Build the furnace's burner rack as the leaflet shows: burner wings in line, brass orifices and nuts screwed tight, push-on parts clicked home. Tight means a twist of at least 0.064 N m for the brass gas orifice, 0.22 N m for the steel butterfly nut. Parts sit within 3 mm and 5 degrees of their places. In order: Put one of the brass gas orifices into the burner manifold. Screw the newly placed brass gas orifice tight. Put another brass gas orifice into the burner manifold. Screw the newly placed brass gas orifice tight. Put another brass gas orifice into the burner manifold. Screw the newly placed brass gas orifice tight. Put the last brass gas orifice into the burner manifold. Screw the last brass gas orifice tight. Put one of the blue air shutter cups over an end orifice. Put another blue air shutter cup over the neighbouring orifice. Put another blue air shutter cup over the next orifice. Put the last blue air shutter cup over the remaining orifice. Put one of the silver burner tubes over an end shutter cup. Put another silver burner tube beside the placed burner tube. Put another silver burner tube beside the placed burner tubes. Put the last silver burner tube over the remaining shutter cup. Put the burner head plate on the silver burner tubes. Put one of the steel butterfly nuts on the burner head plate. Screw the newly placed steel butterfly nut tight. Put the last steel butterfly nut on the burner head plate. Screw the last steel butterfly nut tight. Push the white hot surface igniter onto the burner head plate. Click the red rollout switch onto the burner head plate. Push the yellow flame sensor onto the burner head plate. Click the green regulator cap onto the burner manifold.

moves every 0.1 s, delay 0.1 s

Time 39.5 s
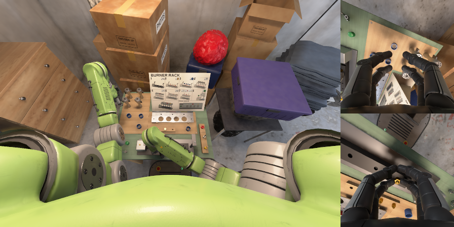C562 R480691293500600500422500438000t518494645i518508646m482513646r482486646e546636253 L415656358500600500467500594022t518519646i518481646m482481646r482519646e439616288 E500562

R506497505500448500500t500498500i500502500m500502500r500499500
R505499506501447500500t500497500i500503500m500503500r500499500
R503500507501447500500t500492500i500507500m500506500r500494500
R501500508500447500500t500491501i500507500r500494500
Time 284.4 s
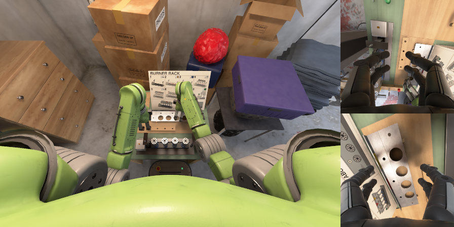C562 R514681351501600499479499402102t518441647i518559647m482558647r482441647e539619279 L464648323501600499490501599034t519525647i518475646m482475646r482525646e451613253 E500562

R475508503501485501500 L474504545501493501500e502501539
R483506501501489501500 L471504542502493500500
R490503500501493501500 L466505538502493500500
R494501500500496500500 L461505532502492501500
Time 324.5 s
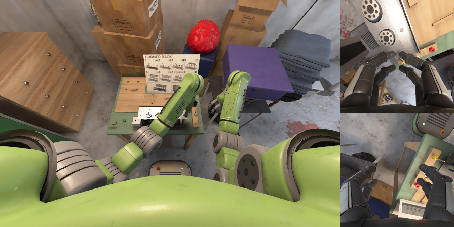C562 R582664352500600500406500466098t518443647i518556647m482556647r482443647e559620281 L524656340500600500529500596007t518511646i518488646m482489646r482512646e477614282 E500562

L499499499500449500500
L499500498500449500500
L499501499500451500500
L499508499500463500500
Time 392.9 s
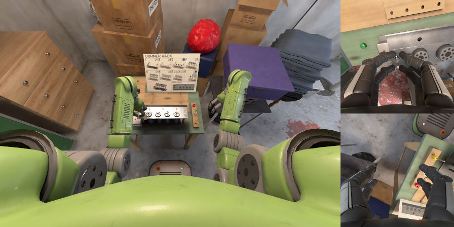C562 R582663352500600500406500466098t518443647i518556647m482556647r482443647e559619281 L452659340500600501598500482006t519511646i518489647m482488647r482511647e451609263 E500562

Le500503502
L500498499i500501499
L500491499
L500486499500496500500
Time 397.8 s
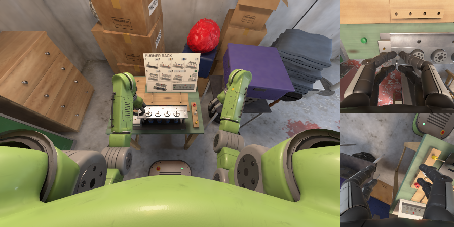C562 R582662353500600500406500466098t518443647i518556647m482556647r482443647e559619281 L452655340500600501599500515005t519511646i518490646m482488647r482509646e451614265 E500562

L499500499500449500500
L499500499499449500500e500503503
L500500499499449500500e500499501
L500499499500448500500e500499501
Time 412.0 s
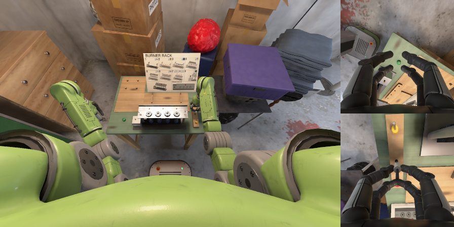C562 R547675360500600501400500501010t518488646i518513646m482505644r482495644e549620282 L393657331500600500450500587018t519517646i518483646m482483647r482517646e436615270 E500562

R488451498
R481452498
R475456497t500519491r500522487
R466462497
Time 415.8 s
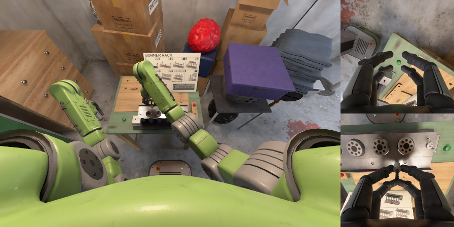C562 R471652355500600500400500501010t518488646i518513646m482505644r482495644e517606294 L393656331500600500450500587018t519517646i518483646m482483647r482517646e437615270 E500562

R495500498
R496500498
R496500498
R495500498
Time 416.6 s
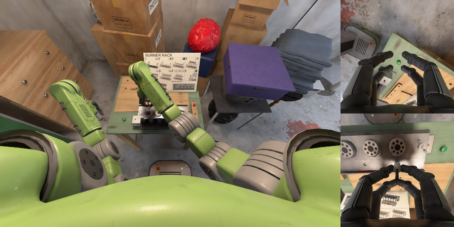C562 R467654354500600500400500501010t518488646i518513646m482505644r482495644e514606295 L393656331500600500450500587018t519517646i518483646m482483647r482517646e437615270 E500562

R501502499
R501503498
R501502498
R501502499
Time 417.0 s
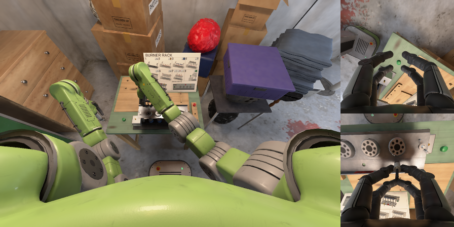C562 R467655354500600500400500501010t518488646i518513646m482505644r482495644e514607295 L393656331500600500450500587018t519517646i518483646m482483647r482517646e437615270 E500562

R501503499
R501503499
R501502499
R501502499
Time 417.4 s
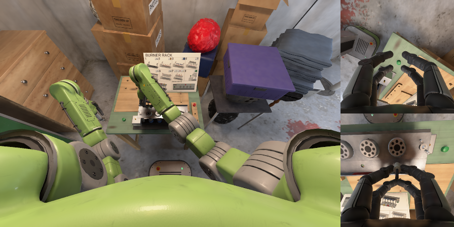C562 R467656354500600500400500501010t518488646i518513646m482505644r482495644e514608295 L393656331500600500450500587018t519517646i518483646m482483647r482517646e437615270 E500562

R502503499
R502503499
R501503498
R501504498
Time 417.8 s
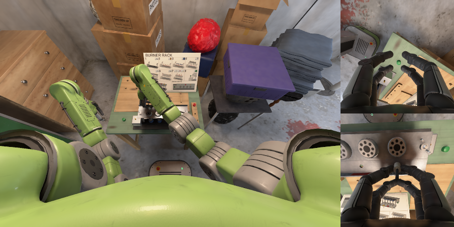C562 R467657354500600500400500501010t518488646i518513645m482505644r482495644e515608295 L393656331500600500450500587018t519517646i518483646m482483647r482517646e437615270 E500562

R502505499
R502507499
R501508499
R502509498
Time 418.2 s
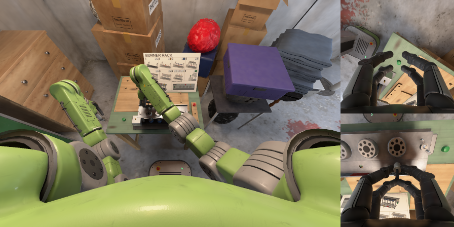C562 R466657355499600500400499501010t518488646i518513645m482505644r482495644e514608295 L393656331500600500450500587018t519517646i518483646m482483647r482517646e437615271 E500562

R501499499
hold
R501500499
hold
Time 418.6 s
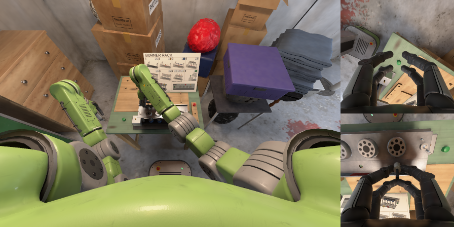C562 R467657354500600500400500501010t518488646i518513645m482505644r482495644e514608295 L393656331500600500450500587018t519517646i518483646m482483647r482517646e437615270 E500562

hold
hold
R502498498
R502497498
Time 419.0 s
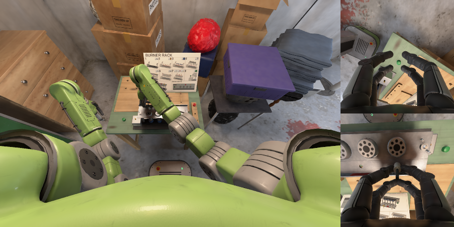C562 R467657354500600500400500501010t518488646i518514646m482505644r482495644e515608295 L393656331500600500450500587018t519517646i518483646m482483647r482517646e437615270 E500562

hold
hold
Rt500514494i500479491m500484492r500516492
Rt500505499i500493498m500494498r500506498
Rt500499500i500500499m500501500r500499500
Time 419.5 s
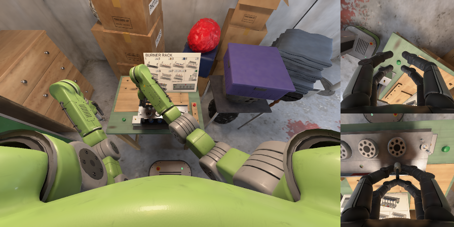C562 R467657354500600500400500501011t518488646i518514646m482505644r482494644e515608294 L393656331500600500450500587018t519517646i518483646m482483647r482517646e437615270 E500562

R501498499t500499500i500501500
Rt500498499i500501499m500501499r500499499
Rt500498499i500501499m500502499r500498499
Rt500495500i500505500m500507501r500492501
Rt500490500i500510500m500515502r500486502
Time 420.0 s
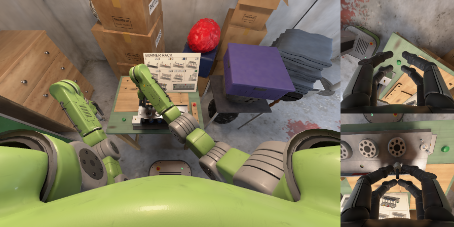C562 R467657354500600500400500501018t518484646i518518646m482509644r482490644e514608295 L393656331500600500450500587018t519517646i518483646m482483647r482517646e437615270 E500562

Ri500508500m500514502r500486502
Rt500495500i500504500m500511501
Rr500495501
Rm500503501r500497501
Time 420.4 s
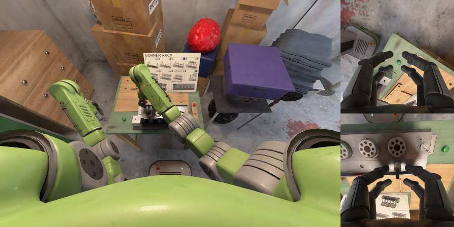C562 R467657354500600500400500501034t518475646i518525646m482524646r482477646e514608295 L393656331500600500450500587018t519517646i518483646m482483647r482517646e437615270 E500562

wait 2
R501498499
R501490499
R502481499
R505467501
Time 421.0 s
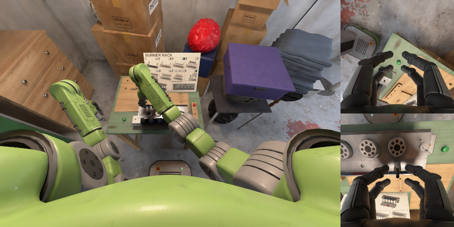C562 R467654354500600500400500501034t518475646i518525646m482525647r482475647e514606295 L393656331500600500450500587018t519517646i518483646m482483647r482517646e437615270 E500562

R510457504
R521462511
R533475519
R540494523
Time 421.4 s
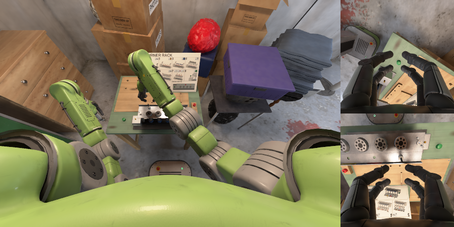C562 R473639358499600501400499501034t518475646i518525646m482525647r482475647e518597298 L393656331500600500450500587018t519517646i518483646m482483647r482517646e437615270 E500562

R543512524
R543523522
R543526519500500499500
R544527516
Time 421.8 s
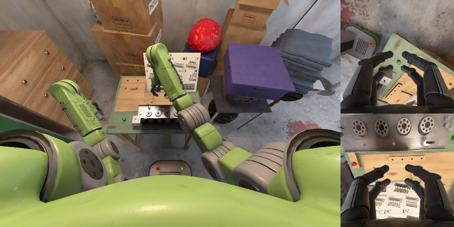C562 R491644368500600500400500501034t518475646i518525646m482525647r482475647e526602301 L393656331500600500450500587018t519517646i518483646m482483647r482517646e437615270 E500562

R544527513e520513503
R545527510e520512500
R545527508
R546527507
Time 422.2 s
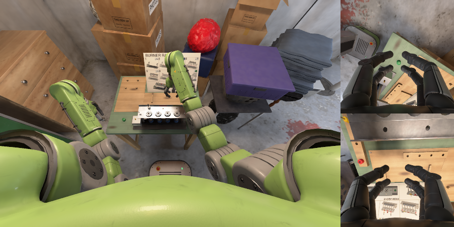C562 R511657374500600500400500501034t518475646i518525646m482525647r482475647e535608302 L393656331500600500450500587018t519517646i518483646m482483647r482517646e437615270 E500562

R546527507
R547528505
R546526503
R544525502
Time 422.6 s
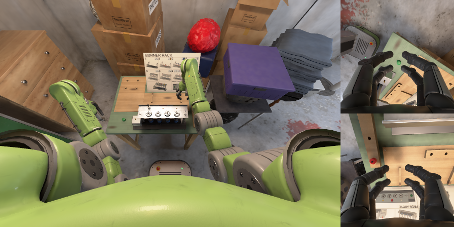C562 R531669377500600500400500501034t518475646i518525646m482525647r482475647e543614301 L393656331500600500450500587018t519517646i518483646m482483647r482517646e437615270 E500562

R540523501
R531517500
R522511500
R513507500
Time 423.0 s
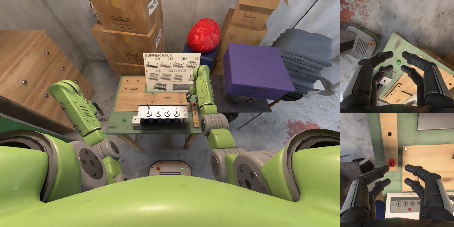C562 R546678378500600500400500501034t518475646i518525646m482525647r482475647e548617301 L393656331500600500450500587018t519517646i518483646m482483647r482517646e436615270 E500562

R506504499
R503501499
hold
R501499499
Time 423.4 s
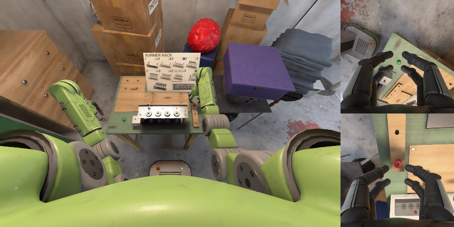C562 R549680378500600500400500501034t518475646i518525646m482525647r482475647e549617301 L393656331500600500450500587018t519517646i518483646m482483647r482517646e436615270 E500562

hold
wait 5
R499507500e500494503
R498514501
R498516501500500501500
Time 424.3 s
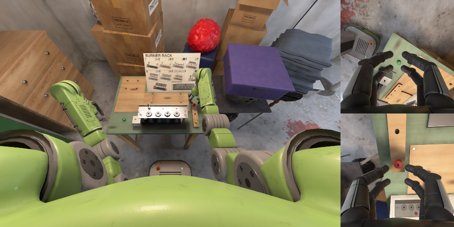C562 R548685379500600500400500501034t518475646i518525646m482525647r482475647e549617302 L393657331500600500450500587018t519517646i518483646m482483647r482517646e437615270 E500562

R499515500
R500510499
R501506499
hold
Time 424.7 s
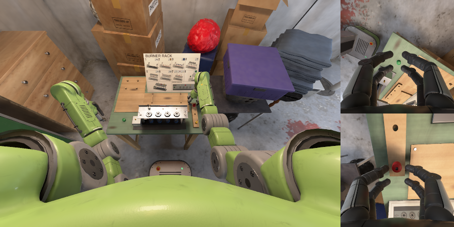C562 R548690379500600500400500501034t518475646i518525646m482525647r482475647e549618302 L393658331500600500450500587018t519517646i518483646m482483647r482517646e437615270 E500562

hold
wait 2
Rt500504501i500496501m500494500r500506500
Rt500510501i500490501m500488500r500511500
Rt500511500i500489500m500488500r500511500
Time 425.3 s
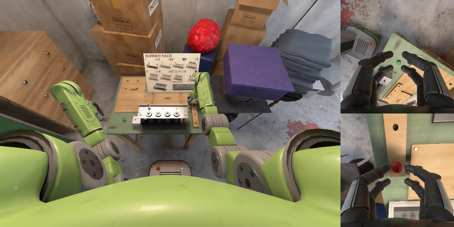C562 R548690379500600500400500501030t518478647i518523647m482522647r482478647e549618302 L393658331500600500450500587018t519517646i518483646m482483647r482517646e437615270 E500562

Rt500505499i500493498m500493498r500507498
Rt500512495i500482493m500483493r500517493
Rt500519491i500472486m500475487r500525487
R500495499t500520490i500472486m500478488r500522488
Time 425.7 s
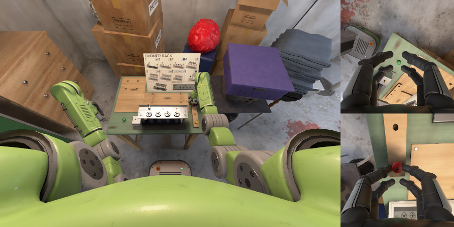C562 R548690379500600500400500501017t518484646i518517646m482506643r482493643e549618302 L393657331500600500450500587018t519517646i518483646m482483647r482517646e437615270 E500562

R500488499t500520491i500472487m500482491r500518491
R497476498i500473488m500484492r500517492
R493464498t500519492
R484459498t500518492i500473488r500516492
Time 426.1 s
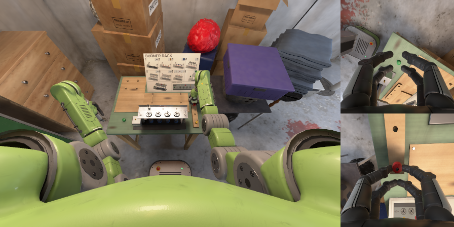C562 R547682379500600500400500501016t518485646i518516646m482505643r482495643e548616301 L393658330500600500450500587018t519517646i518483646m482483647r482517646e436615270 E500562

R473460498t500517493i500474488m500485492r500515492
R464465497t500516493i500476489m500486493r500513493
R458471496m500487493
R456476493t500515494i500477490m500488494r500512494
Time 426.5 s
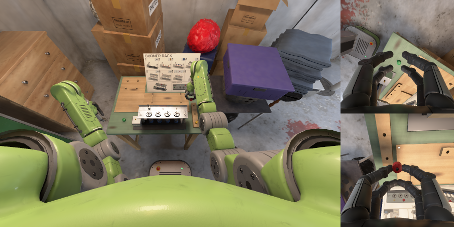C562 R534666378500600500400500501016t518485646i518516646m482506643r482495643e543611302 L393657331500600500450500587018t519517646i518483646m482483647r482517646e437615270 E500562

R456477489i500478491
R458477484500500500500r500511494
R460477478i500479491m500489495
R463478473t500514494r500511495
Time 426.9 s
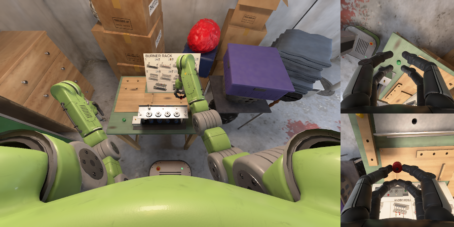C562 R515656373500600501400500501016t518485646i518516646m482506643r482495643e535608298 L393658330500600500450500587018t519517646i518483646m482483647r482517646e437615270 E500562

R466479469r500510495
R469486467i500480492m500490495
R471497469
R479508476
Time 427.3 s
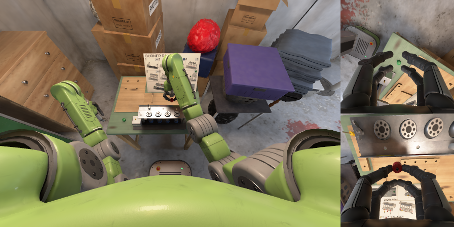C562 R500649360500600501400500501016t518485646i518516646m482506643r482495643e530608291 L393658331500600500450500587018t519517646i518483646m482483647r482517646e437615270 E500562

R490514487
R497513495
R500509498
R501505499
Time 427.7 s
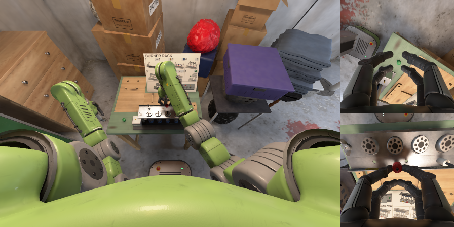C562 R495654355500600500400500501016t518485646i518516646m482506643r482495643e530612289 L393658331500600500450500587018t519517646i518483646m482483647r482517646e437615270 E500562

hold
hold
R501499498
hold
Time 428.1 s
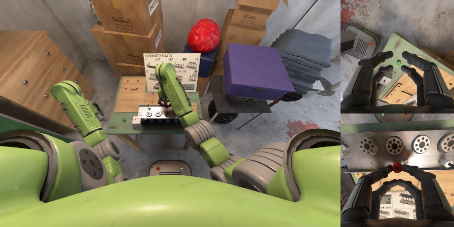C562 R495655355500600500400500501016t518485646i518516646m482506643r482495643e530612289 L393658331500600500450500587018t519517646i518483646m482483647r482517646e437615270 E500562

hold
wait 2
R500500499
R498500499
R496500498
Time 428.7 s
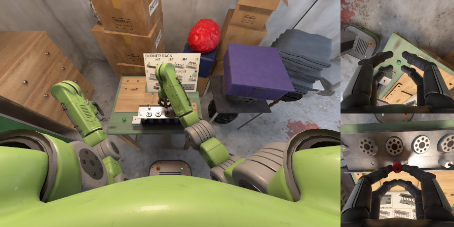C562 R495655355500600500400500501016t518485646i518516646m482506643r482495643e529612289 L393658331500600500450500587018t519517646i518483646m482483647r482517646e437615270 E500562

R495500498
R495500498
R495500499
R496500499
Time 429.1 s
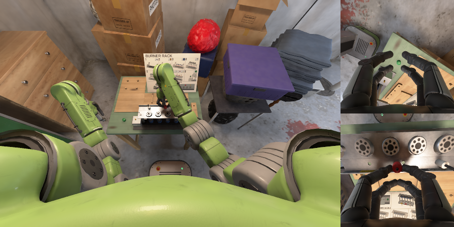C562 R492656355500600500400500501016t518485646i518516646m482506643r482495643e528612289 L393658331500600500450500587018t519517646i518483646m482483647r482517646e437615270 E500562

R496500498
R496500498
R496500498
R497500499
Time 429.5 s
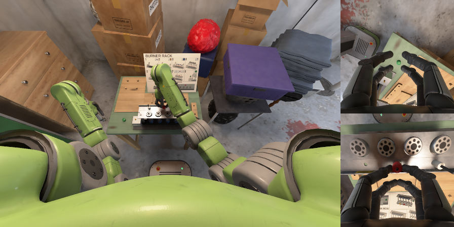C562 R490656355500600500400500501016t518485646i518516646m482506643r482495643e527612289 L393658331500600500450500587018t519517646i518483646m482483647r482517646e437615270 E500562

R498500499
R500501499
R501502499
R501503499
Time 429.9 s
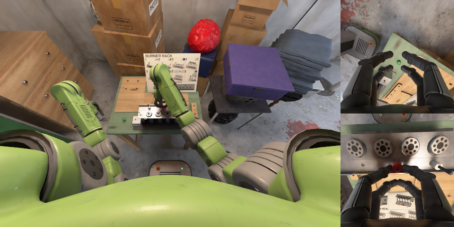C562 R489657355500600500400500501016t518485646i518516646m482506643r482495643e527613290 L393658331500600500450500587018t519517646i518483646m482483647r482517646e437615270 E500562

R501503499
R501502499
R501502499
R501503498
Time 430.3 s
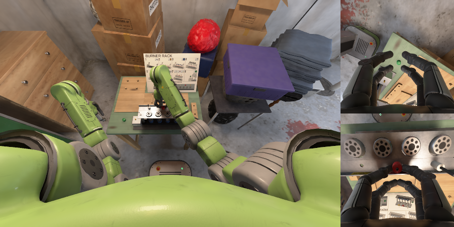C562 R489658355500600500400500501016t518485646i518516646m482506643r482495643e527613290 L393658331500600500450500587018t519517646i518483646m482483647r482517646e437615270 E500562

R501503498
R501503499
R501502499
R501502499
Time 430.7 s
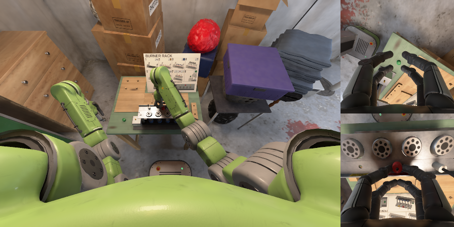C562 R489660354500600500400500501016t518485646i518516646m482506643r482495643e527614289 L393658331500600500450500587018t519517646i518483646m482483647r482517646e437615270 E500562

R501503499
R501504499
R502505499
R502507499
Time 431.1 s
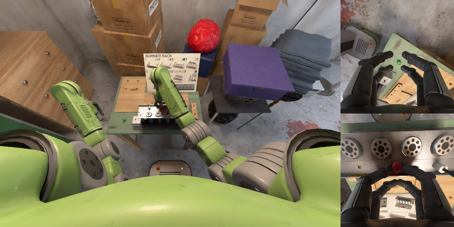C562 R489660355500600500400500501016t518485646i518516646m482506643r482495643e527615290 L393657331500600500450500587018t519517646i518483646m482483647r482517646e437615271 E500562

R501508499
R501500500500500500500i499479491m500488494r500511494
R501499499
hold
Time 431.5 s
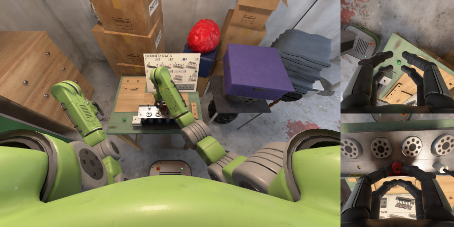C562 R489660355500600500400500501016t518484646i518516646m482506643r482495643e527614290 L393658331500600500450500587018t519517646i518483646m482483647r482517646e437615271 E500562

Rt500515494i499479491r500512494
hold
hold
R502498499
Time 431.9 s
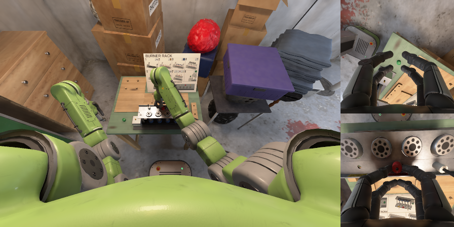C562 R489660355500600500400500501016t518484646i518516646m482506643r482495643e527614290 L393658331500600500450500587018t519517646i518483646m482483647r482517646e437615270 E500562

R502497499
hold
hold
Rt500511496i499483494m500491496r500509496
Rt500504499i500494498m500497499r500503499
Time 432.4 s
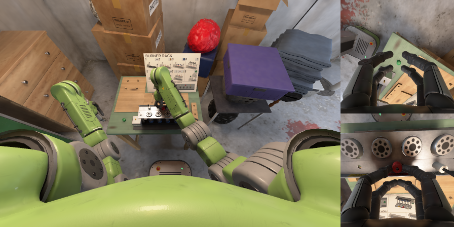C562 R489660354500600500400500501017t518485647i518517647m482506644r482494643e527615289 L393658331500600500450500587018t519517646i518483646m482483647r482517646e437615270 E500562

Rt500499500i500500499m500501500r500499500
R501498499t500499500i500501500m500501500r500499500
Rt500498500i500501500m500502500r500498500
Rt500498500i500501500m500502500r500498500
Rt500495499i500505499m500508500r500492500
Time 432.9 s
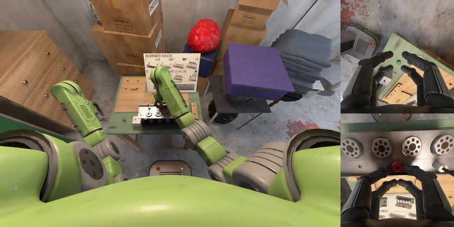C562 R489659355500600500400500501021t518482647i518519647m482508644r482492644e527614289 L393658331500600500450500587018t519517646i518483646m482483647r482517646e437615270 E500562

Rt500493500i500508500m500514502r500486502
Ri500506500m500513502r500486502
Ri500502500m500510502r500490502
hold
